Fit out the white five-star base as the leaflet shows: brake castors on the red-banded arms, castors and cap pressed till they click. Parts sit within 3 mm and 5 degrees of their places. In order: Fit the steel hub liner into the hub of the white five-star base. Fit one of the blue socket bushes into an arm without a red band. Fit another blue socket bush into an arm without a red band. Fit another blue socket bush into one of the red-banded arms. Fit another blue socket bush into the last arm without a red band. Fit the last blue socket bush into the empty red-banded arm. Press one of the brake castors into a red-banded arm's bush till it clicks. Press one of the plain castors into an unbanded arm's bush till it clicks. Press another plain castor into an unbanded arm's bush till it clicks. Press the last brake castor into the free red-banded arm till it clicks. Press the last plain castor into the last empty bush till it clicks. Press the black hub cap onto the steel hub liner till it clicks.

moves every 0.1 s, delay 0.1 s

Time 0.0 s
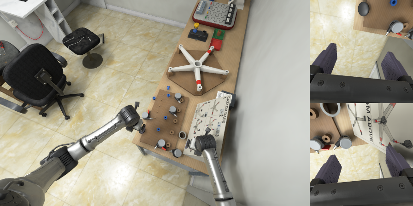C564 R559717281500600500592500462094e567657200 L471700309500600500592500462094e406652260 E522564

hold
B500500503
B500500509
B500500519
B500500528
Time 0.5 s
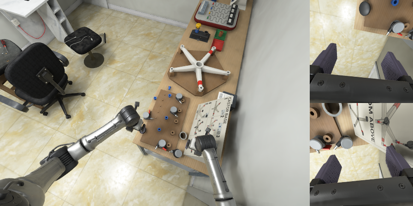C564 R559717280500600500592500462094e567657200 L471700309500600500592500462094e406652260 E522564

B500500537
B500500546
B500500554
B500500560
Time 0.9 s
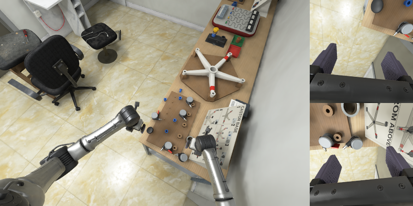C564 R559717281500600500592500462094e567657199 L471700309500600500592500462094e407652261 E522564

B500500566
B500500571
B500500575
B500500577
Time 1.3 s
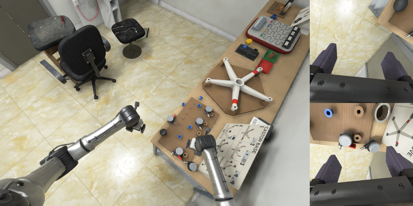C564 R559717281500600500592500462094e567657198 L471699309500600500592500462094e408652262 E522564

B500500579
B500500580
B500500579
B500500578
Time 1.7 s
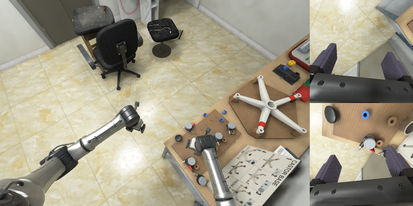C564 R559717281500600500592500462094e567657200 L471699309500600500592500462094e406652260 E522564

B500500575
B500500571
B500500566
B500500561
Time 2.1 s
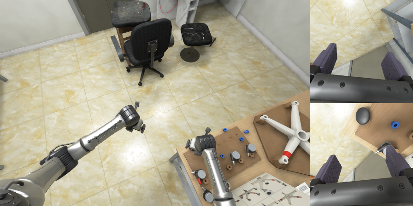C564 R559717281500600500592500462094e567657198 L471699309500600500592500462094e407652262 E522564

B500500554
B500500546
B500500538
B500500529
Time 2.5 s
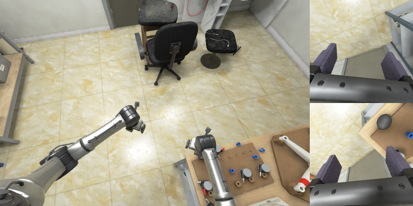C564 R559717281500600500592500462094e567657199 L471700309500600500592500462094e407652261 E522564

B500500520
B500500510
hold
hold
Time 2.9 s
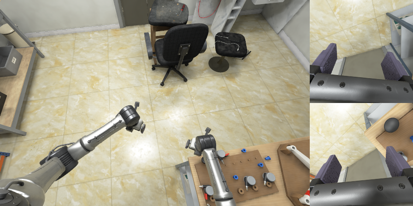C564 R559717281500600500592500462094e567657200 L471700309500600500592500462094e406652260 E522564

B500500500
R500504500e500504500 L500504500e500504500
R500511500e500511500 L500511500e500511500
R500518500e500518500 L500518500e500518500
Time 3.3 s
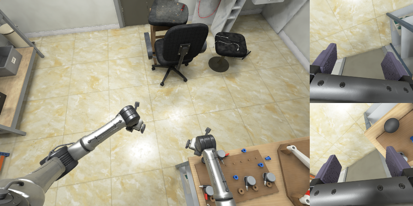C564 R559718281500600500592500462094e567656200 L471700309500600500592500462094e406652260 E522564

R500523500e499521501 L500523500e500521499
R500526500e499521501 L500526500e501522499
R500523500e499521501 L500524500e500521499
R500521500e500520500 L500521500e500520500
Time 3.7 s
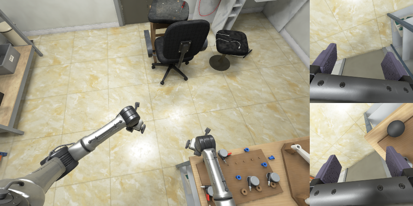C564 R559719280500600500592500462094e567656201 L471701309500600500592500462094e406651260 E522564

R499520500e500520500 L500519500e499520500
R500520500e500520500 L500519500e500520500
R500519500e500520500 L500519500e500520500
R500519500e500520500 L500520500e500520500
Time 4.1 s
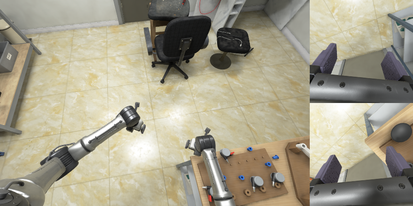C564 R559719281500600500592500462094e567656201 L471701309500600500592500462094e406651260 E522564

R500518500e501520500 L500518500e499520500
R500513500e502520499 L500513500e499519501
R500505500e501512499 L500506500e499511501
R500501500
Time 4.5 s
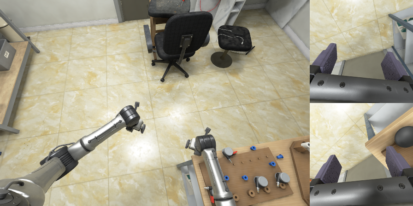C564 R559717281500600500592500462094e567656201 L471700309500600500592500462094e406651260 E522564

hold
hold
hold
E499500
E487500
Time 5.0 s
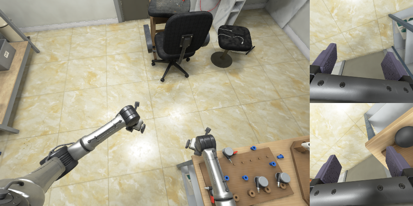C564 R559717280500600500592500462094e567657200 L471699309500600500592500462094e406652260 E522564

E463501
E431502
E399503
E373504
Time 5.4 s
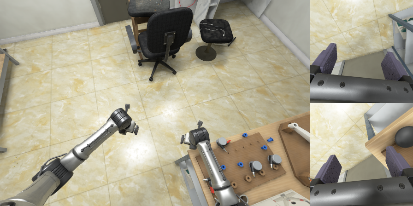C564 R550717291500600500598500479094e572657213 L458699303500600500598500479094e403652242 E511564

E356504
E350504
E354504
E368504
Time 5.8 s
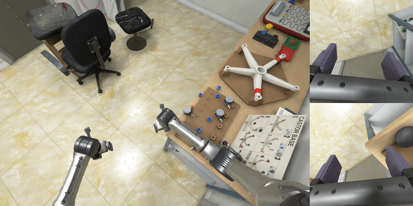C565 R508717310500600500592500539094e571656260 L426699267500600500592500540094e416652186 E476565

E393503
E425502
hold
hold
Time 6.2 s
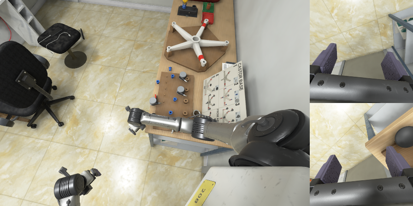C566 R474717307500600500566500576094e553656289 L419699232500600500566500576094e445652155 E450566

hold
hold
hold
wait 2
R510495504500508500481
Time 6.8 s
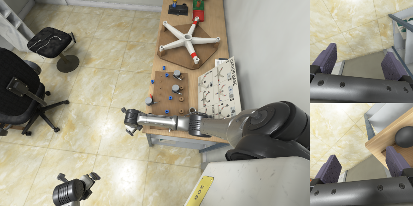C566 R471717306500600500563500578094e551656291 L420699229500600500563500578094e449652153 E448566

R522490508500518500500
R536487512500529499500
R546485515500538499500
R552488517500543499500
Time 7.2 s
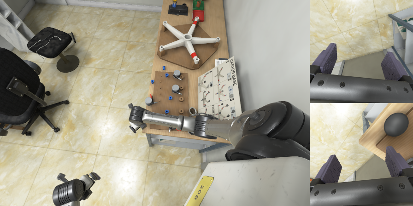C566 R480713309500600500581500559089e559657289 L420699229500600500563500578094e449652153 E448566

R555493519500544499500
R556497519500543499500
R556500519500543498500
R556501518501543498500
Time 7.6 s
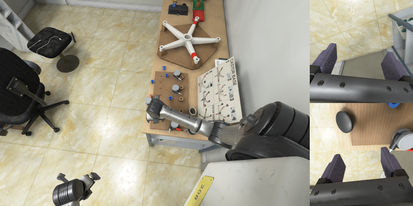C566 R504709316501600499600499498075e576658279 L420699229500600500563500578094e449652153 E448566

R556500519501543498500
R556500519501543499500
R555501519501543499500e513498478
R555505518501543498500
